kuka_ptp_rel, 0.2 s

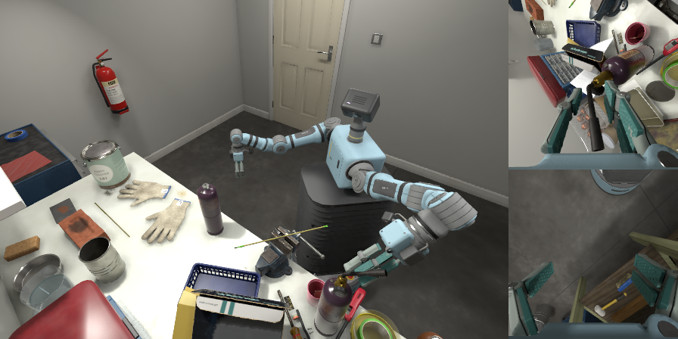R joints 69 0 46 0 -115 0, 552 -212 858, 0 0 -100, 0 100 0, 120. L joints 19 123 44 127 -90 44, 280 638 1236, 70 9 -70, -71 15 -69, 38. Torso joints 221. Camera 524 920 1808, -4 -76 -64, -100 8 -4

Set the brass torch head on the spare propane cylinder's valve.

R: PTP_REL {A1 -0.03, A2 0.04, A3 0.06, A4 0.03, A5 -0.03, A6 -0.02}
L: PTP_REL {A1 -0.66, A2 -2.05, A3 -2.29, A4 3.02, A5 1.32, A6 3.64}
